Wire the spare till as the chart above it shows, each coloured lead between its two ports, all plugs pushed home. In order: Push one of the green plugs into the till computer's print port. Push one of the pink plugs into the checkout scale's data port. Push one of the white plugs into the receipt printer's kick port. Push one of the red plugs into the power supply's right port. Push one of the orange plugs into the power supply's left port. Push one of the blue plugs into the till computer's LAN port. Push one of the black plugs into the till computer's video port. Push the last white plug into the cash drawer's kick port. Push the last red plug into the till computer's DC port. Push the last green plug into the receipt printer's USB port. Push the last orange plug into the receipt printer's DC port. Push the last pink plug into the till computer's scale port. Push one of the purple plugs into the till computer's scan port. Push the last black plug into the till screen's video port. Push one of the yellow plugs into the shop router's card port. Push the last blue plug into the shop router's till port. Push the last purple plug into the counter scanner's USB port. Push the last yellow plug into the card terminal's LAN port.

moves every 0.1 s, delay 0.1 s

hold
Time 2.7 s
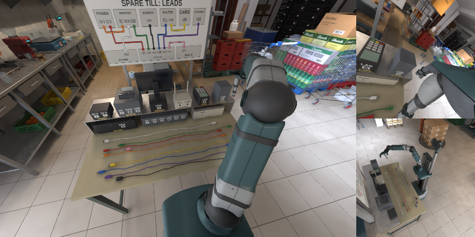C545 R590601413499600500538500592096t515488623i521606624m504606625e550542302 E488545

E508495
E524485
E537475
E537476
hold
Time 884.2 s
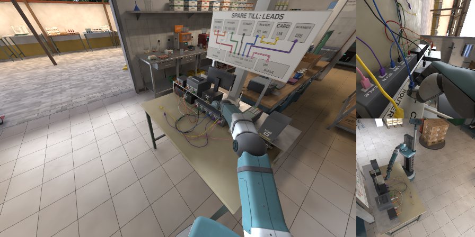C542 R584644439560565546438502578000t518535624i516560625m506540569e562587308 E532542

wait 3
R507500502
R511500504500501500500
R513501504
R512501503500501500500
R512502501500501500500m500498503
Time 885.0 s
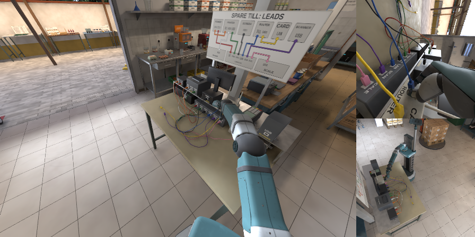C542 R587643441561565546438502579000t518536624i515561626m506540569e563590309 E532542

R512502501
R511501503500501500500t500508497m500498502
R510500504m500498503
R512501504m500498503
Ri501490497m500498503
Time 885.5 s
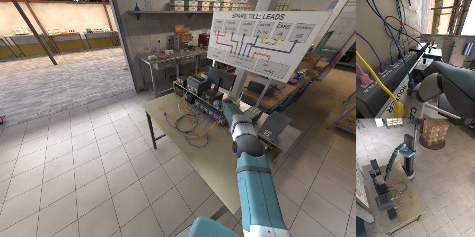C542 R588643441561565545439502579000t519536624i516561625m506537572e564592310 E532542

Rt499510497m500498502
hold
hold
R508501502
R502501501500500500500i500493498
R499501500500499500500
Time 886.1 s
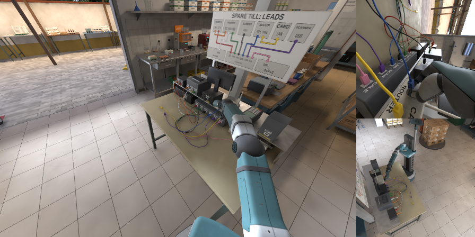C542 R587643441561565545439502579000t519536624i516561625m506534576e564592310 E532542

R499500499
R499500499i501492498
R498500500
Rt500508498
hold
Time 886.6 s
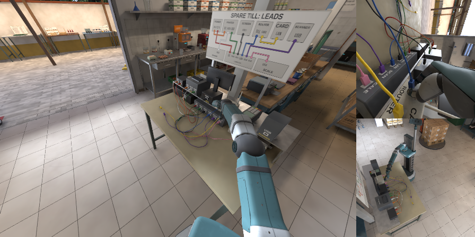C542 R586644441560565546438502578000t519537624i515562626m506534576e563591309 E532542

hold
Rt500506498i501494498
Rt500502499i500498499
R499500499t500499500i500501500
R500500499t500497500i499504500
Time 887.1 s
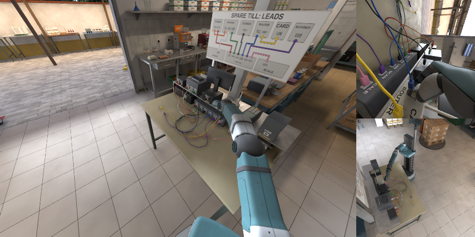C542 R586644441560565546438502578000t518535624i515562625m506534576e563591310 E532542

R501499500t501496500i500506500
R501500500t499491500i500508500m500504500
Rt498492500i500505500m500504501
Rt497494500i500502500m500506499
Rm500503500
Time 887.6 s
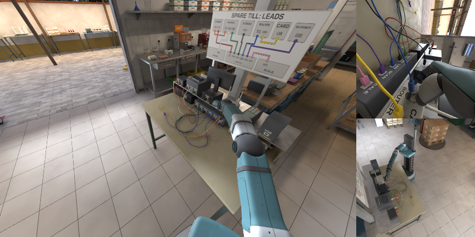C542 R586644441560565546438502579012t517526624i515570626m506538576e563591309 E532542

Ri500499500m500504497
R500499499m500503499
R498496497
R495494495
R493491493500499500500m500501501
R492488491
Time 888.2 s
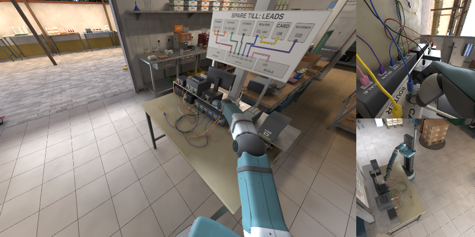C542 R585642440560565546438502578016t516525624i515569626m506542574e562588309 E532542

R490485488500499501500
R488484486
R489485487
R491488490499499501500
R495493494
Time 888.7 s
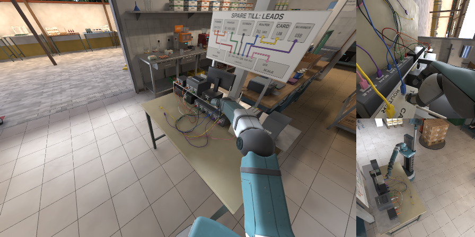C542 R580635434559566547437501577016t516525624i515569626m506543574e560576303 E532542

hold
hold
R500500500
hold
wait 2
R502509504501501501500t500504500i500494500
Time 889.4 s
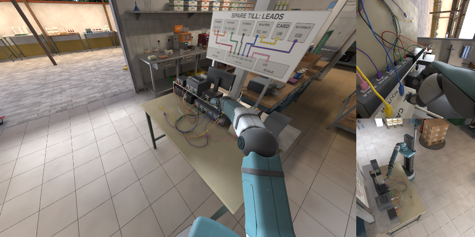C542 R578633432558566547436502577016t516525624i515569626m506543574e559574302 E532542

R503517507
R503520509501501500500t500504500
R502517508502500500500i500496499
R502514505t500510498i501489497m500500498
R502510504501500500500t500502499i500496499m500501500
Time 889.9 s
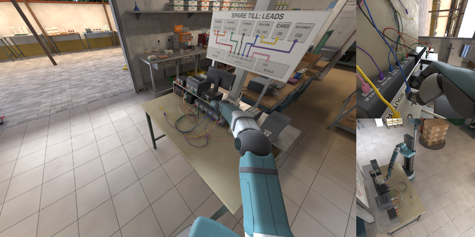C542 R579641436558566548437499578009t516529624i516563625m506543574e560580305 E532542

R501508503t500507498i501493498m500500498
R501506503t499496501i499506501m500500501
R500504501
Ri499507502
R500500500
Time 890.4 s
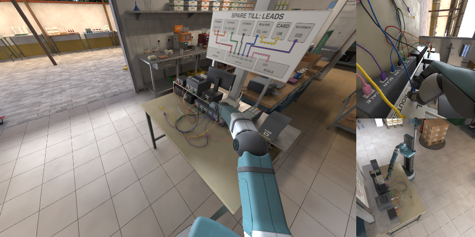C542 R580645437558566548437499578006t515531624i516561625m506543574e560583307 E532542

hold
Rt500505500i500495500
hold
Ri500494500
Rt500499500i501494500
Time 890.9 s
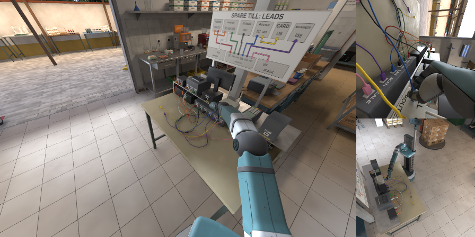C542 R580645437558566548437499578003t515534624i516559626m506543574e560583307 E532542

Ri501494500
Rt500502499i500497499
Rt501507498i501495497m500500498
Rm500500497
Rm500500497
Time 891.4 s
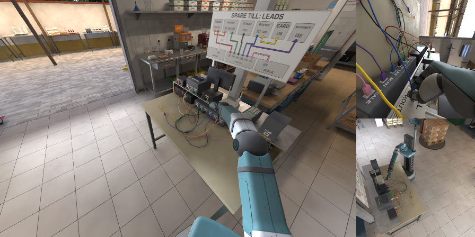C542 R580645437558566548437499578000t515534624i516554625m506543573e560583307 E532542

Ri500497499m500500497
Rm500500497
Rm500500497
hold
Rm500500497
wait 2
Rt500507498i501493498m500501498
Rt500508498m500501498
Ri501492497m500501498
Rt500510497i502491496m500500498
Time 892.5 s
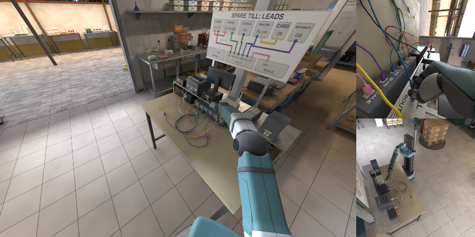C542 R580645437558566548437499578000t516536623i516554625m506545565e560583307 E532542

Rt500512496i502489495
Rt500514496i502487495
Rt500510497i501490497m499498502
Ri502490496
hold
Rm500498502
Rm500498502
Rm500498502
Rm500498502
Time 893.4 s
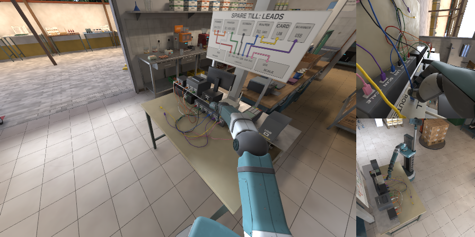C542 R580645437558566548437499578000t516537624i517554625m506541567e561583307 E532542

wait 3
R503499501500501501500
R506498502
R509498503501501500500
R512499504m500498502
R513499505500501500500
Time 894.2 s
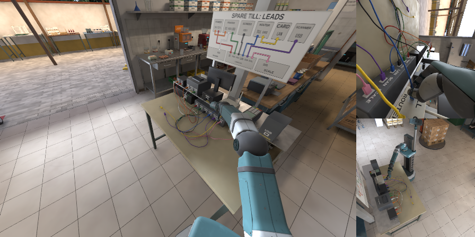C542 R581644438558566547438499578000t517537624i517554624m506540569e561584307 E532542

R513500504500501500500m500498502
R513499503i501493498m500498502
R514499504m500498503
R514499504501501500500i500493497
hold
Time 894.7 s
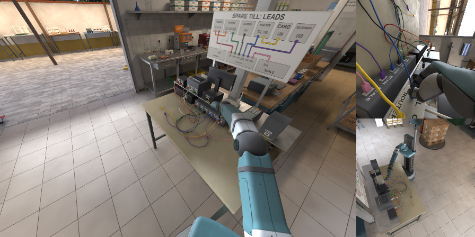C542 R583644438559566547439499579000t518538623i518554625m506536573e563585308 E532542

hold
hold
hold
R509500502
R503500500501500500500
R500500499500499500500
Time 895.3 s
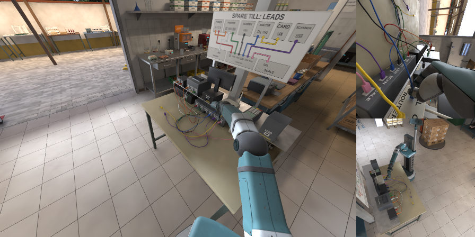C542 R582644438559566547438499579000t517538623i517555624m506536574e562584307 E532542

R499499498
R499499499m500499502
R499499499
R499499499
hold
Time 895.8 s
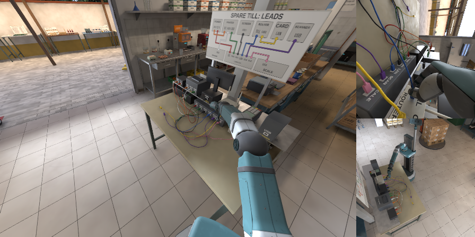C542 R580644437558566547438499578000t516539623i516555625m506535575e561583307 E532542

Rt499490501i499509501m500506500
Rt499483501i498517501
Rt499481501i498519500
R501500500t500490500i499509500
Rt500499500i500501500m500502500
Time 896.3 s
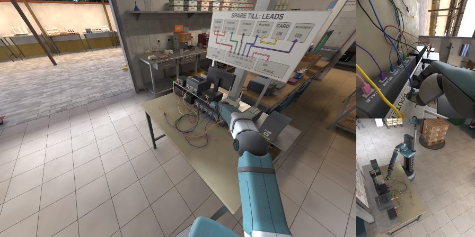C542 R580644437558566548438499578015t515525624i515569625m506540576e561583307 E532542

R502500500i500497500
R501500499t500503500i500497500
Rm500501500
R500499499
R498496497i500499500m500501499
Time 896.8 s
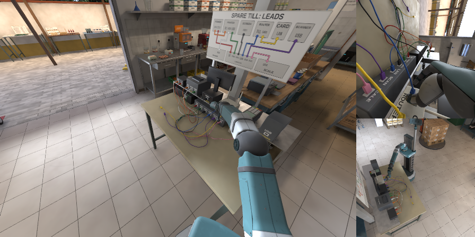C542 R581644437558566547438499578017t515524624i515570625m506542575e561583307 E532542

R496492494
R493487491
R492484489500499501500m500501500
R491484488
R492485489
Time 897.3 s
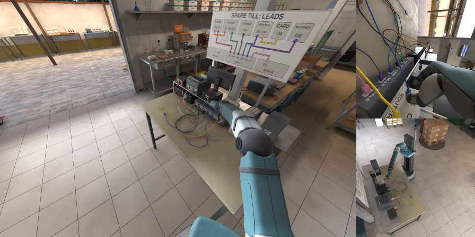C542 R578639434558566548437498578016t515525624i515569625m506543574e560577303 E532542

R496490494
R499497498
hold
hold
hold
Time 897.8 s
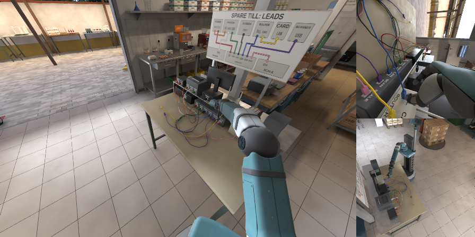C542 R576635431557566548437498577017t515525624i515569625m506543574e559572300 E532542

R490498492500499500500t500499500i500501500
R479496483500497500500
R470496474499497502500
R467498468499498505500
R472504464497502509500i500499500
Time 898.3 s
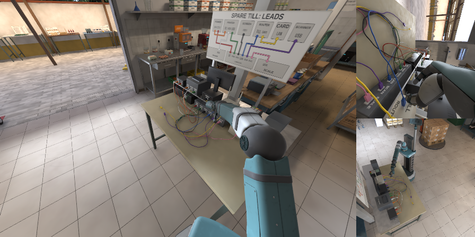C542 R566634423554568550434497575018t515524624i515570625m506544574e556565296 E532542

R479508462496506514500
R487511463496509516500
R491512466495510516500
R494512469495510515500
R496512471495511515500
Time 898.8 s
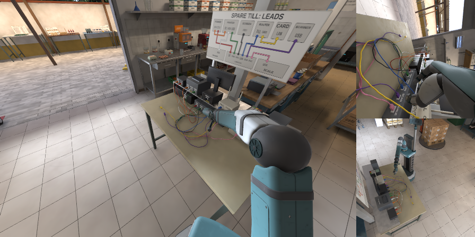C542 R557639404541582539447487584018t515524624i515570625m506544574e553554285 E532542

R497513471495511515500
R498513471496511514500
R498513472496511514500
R497513472496512514500
R497512471495512514500
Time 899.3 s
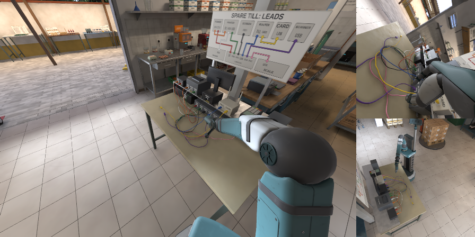C542 R554646388524593526470481593018t515524624i515570625m506544574e553549278 E532542

R498513471495512514500
R498513471496512513500
R498513471496512513500
R498513471496513513500
R498513471496513513500
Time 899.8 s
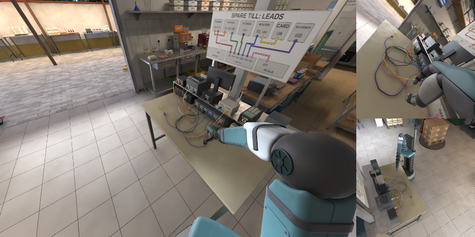C542 R552654372505599516496484599018t515524624i515570625m506544574e553545272 E532542

R497514471496513513500
R497514471495513512500
R498513471496513512500
R498513471496513512500
R498512474496511510500
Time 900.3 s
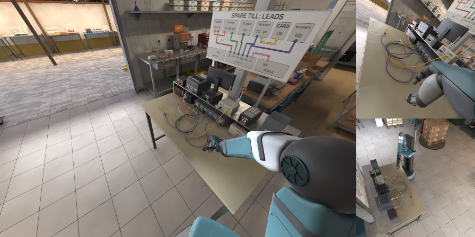C542 R550661356485598511523493597018t515524624i515570625m506544574e553542268 E532542

R498509480497509508500
R499505489498505505500
R500502496
R500500500500500500500
R500500500
hold
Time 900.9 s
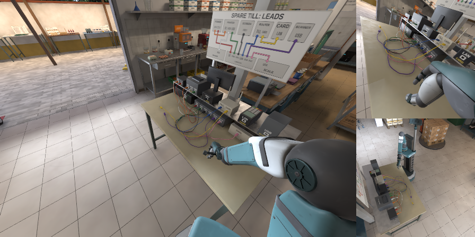C542 R549664349476597510534499594018t515524624i515570625m506544574e553542266 E532542

hold
B499500498
B497500493
B494500487
B492500482
B490500477
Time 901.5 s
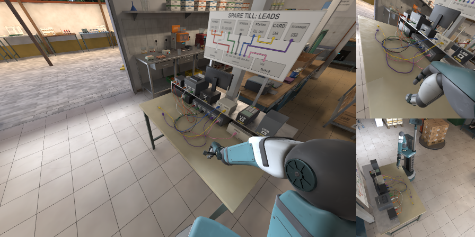C542 R549664349476597510534499594018t515524624i515570625m506544574e553542266 E532542

R501500500 B488500472
B485500467
B483501462
B481501457
B479501454
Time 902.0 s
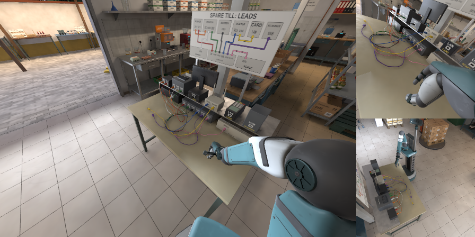C542 R549664349477597510534499594018t515524624i515570625m506544574e553542267 E532542

R501500500 B477501450
B475501445
B474502440
B472502437
B470502435
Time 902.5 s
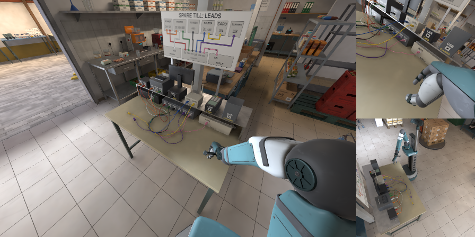C542 R549664349477597510534499594018t515524624i515570625m506544574e553542267 E532542

B468502432
B467502427
B466503424
R501500500 B465503422
B464503421
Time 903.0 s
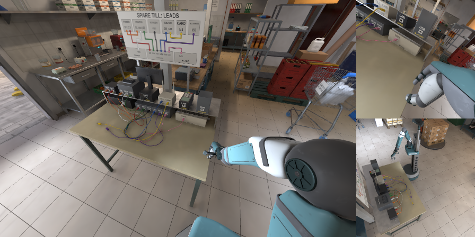C542 R549664349477597510534499594018t515524624i515570625m506544574e553542267 E532542

B463503419
B462503417
B462503416
B462504414
B461504412
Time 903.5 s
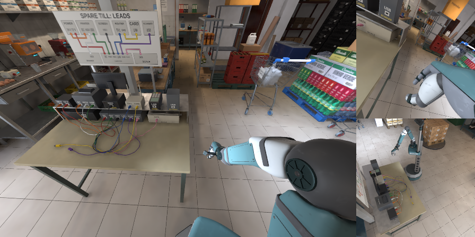C542 R549664349477597510534499594018t515524624i515570625m506544574e553542268 E532542

B460504414
B460504415
B461504414
B461504414
B461504415
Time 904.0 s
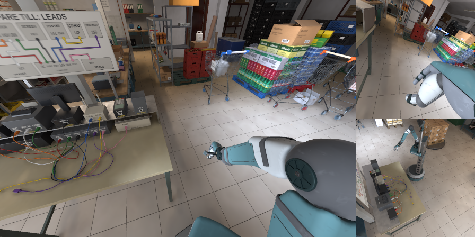C542 R549664349477597510534499594018t515524624i515570625m506544574e553542268 E532542

B462504416
B463504418
B463504420
B464503422
B465503424
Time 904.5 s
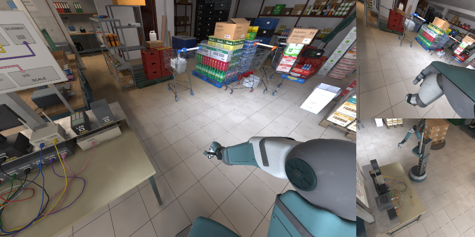C542 R549664349477597510534499594018t515524624i515570625m506544574e553542268 E532542

B466503426
B467503429
B469503433
R500500500 B471503437
B472503441
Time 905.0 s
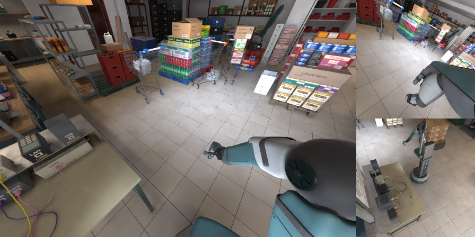C542 R549664349477597510534499594018t515524624i515570625m506544574e553542267 E532542

B474502446
B476502450
R500500500 B477502453
B479502457
B481502463
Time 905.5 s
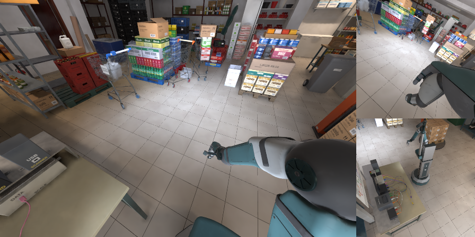C542 R549664349477597510534499594018t515524624i515570625m506544574e553542267 E532542

B484501467
R500500501 B486501471
B488501474
R500500500 B489501478
B492501483
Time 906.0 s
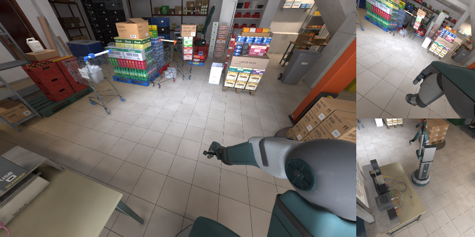C542 R549664349477597510534499594018t515524624i515570625m506544574e553542266 E532542

B494501487
R500500500 B497501491
R500500500 B498501495
B497501498
B493501500
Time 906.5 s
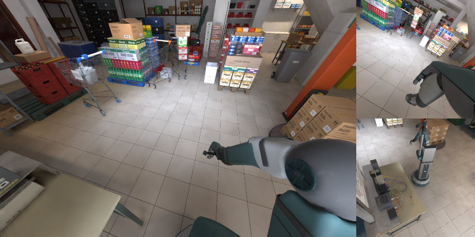C542 R549664349476597510534499594018t515524624i515570625m506544574e553542266 E532542

B487501502
B480501506
B474501511
B469500515
B464500518
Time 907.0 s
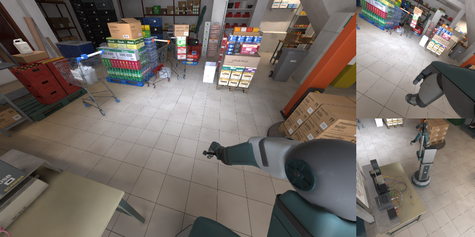C542 R549664349476597510534499594018t515524624i515570625m506544574e554542267 E532542

B459499519
B454499519
B449498519
B445498518
B442498518
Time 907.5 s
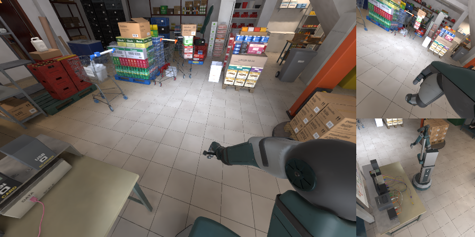C542 R549664349476597510534499594018t515524624i515570625m506544574e555542268 E532542

B438498517
B435497517
B432497516
B430497514
B427497513
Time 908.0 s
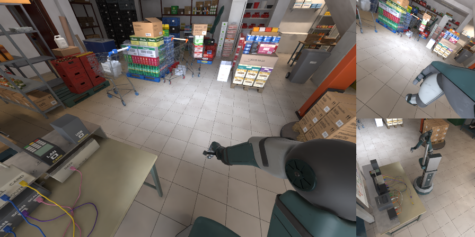C542 R549664349477597510534499594018t515524624i515570625m506544574e556542269 E532542

B426497512
B425498511
B424498511
B424498512
B425498512
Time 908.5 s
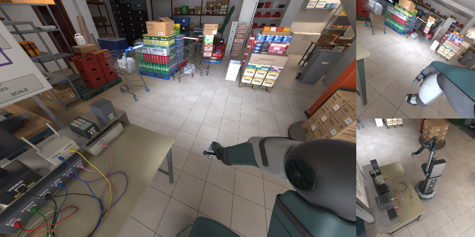C542 R549664349476597510534499594018t515524624i515570625m506544574e556542269 E532542

B426498511
B427498511
B428498510
B430499510
B433499510
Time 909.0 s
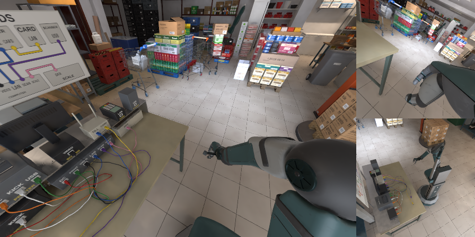C542 R549664349477597510534499594018t515524624i515570625m506544574e556542269 E532542

B436499511
B439499510
B443499509
B447499508
B451499507
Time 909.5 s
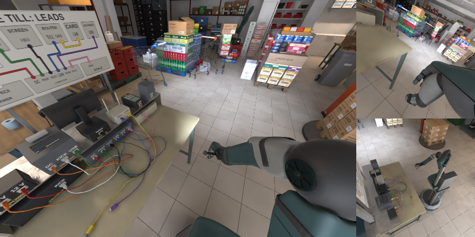C542 R549664349477597510534499594018t515524624i515570625m506544574e555542268 E532542

B456499505
B461500504
B466500503
B471500504
B477500503
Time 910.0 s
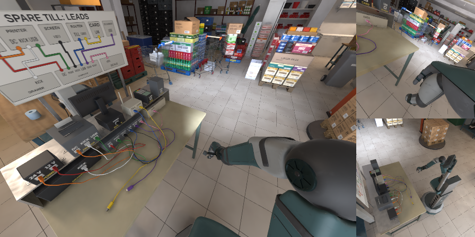C542 R549664349477597510534499594018t515524624i515570625m506544574e554542267 E532542

B483500501
B488500501
hold
B499500504
B502500512
